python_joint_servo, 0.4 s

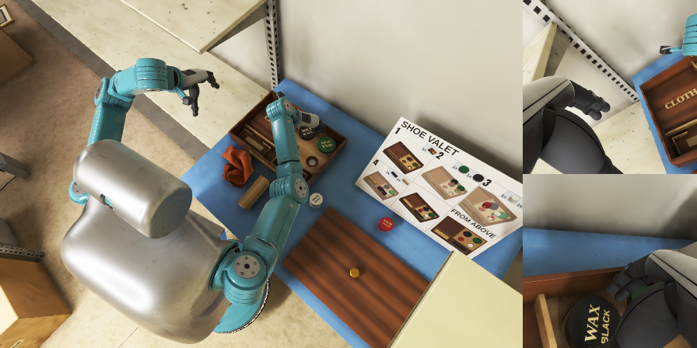R joints 74 -1 -45 53 2 -98 97, 696 -137 49, 15 9 -98, 43 -90 -2, 73, tips 16 2 124, 21 91 125, 4 91 125. L joints 106 32 -54 115 69 -115 70, 500 132 326, 0 0 -100, -100 0 0, 96, tips 15 12 123, 21 -106 124, 4 -106 125. Torso joints 198. Base. Camera 123 -355 987, 31 28 -91, 47 -87 -11
right.servo_j([1.293, -0.016, -0.788, 0.924, 0.027, -1.707, 1.701])
right.gripper.move(0.073)
right.move_thumb(0.016, 0.002, 0.124)
right.move_index(0.021, 0.091, 0.125)
right.move_middle(0.004, 0.091, 0.125)
left.servo_j([1.852, 0.551, -0.947, 2.011, 1.201, -2.011, 1.216])
left.gripper.move(0.096)
left.move_thumb(0.015, 0.012, 0.123)
left.move_index(0.021, -0.106, 0.124)
left.move_middle(0.004, -0.106, 0.125)
torso.move(0.198)
base.move(0.000, 0.000, 0.000)

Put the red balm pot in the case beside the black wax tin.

right.servo_j([1.357, -0.013, -0.756, 0.979, 0.039, -1.808, 1.650])
right.gripper.move(0.078)
right.move_thumb(0.016, 0.000, 0.124)
right.move_index(0.021, 0.093, 0.125)
right.move_middle(0.004, 0.093, 0.125)
